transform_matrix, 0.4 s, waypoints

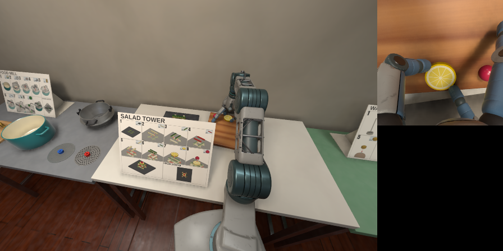R 698 -187 37, 0 0 -100, 96 30 0, 51, tips 0 -34 157, 116 0 145, 0 36 157, -114 0 146. Base. Camera 20 154 669, 70 -8 -71, -12 -99 0
matrix: -0.296 0.955 0.004 0.698 0.955 0.296 -0.004 -0.187 -0.005 0.003 -1.000 0.037; gripper: 0.051; thumb: 0.000 -0.034 0.157; index: 0.116 0.000 0.145; middle: 0.000 0.036 0.157; ring: -0.114 0.000 0.146
base: 0.000 0.000 0.000

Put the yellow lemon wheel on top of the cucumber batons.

matrix: -0.296 0.955 0.003 0.698 0.955 0.296 -0.002 -0.187 -0.003 0.002 -1.000 0.041; gripper: 0.036; thumb: 0.000 -0.031 0.156; index: 0.110 0.000 0.149; middle: 0.000 0.029 0.155; ring: -0.110 0.000 0.149
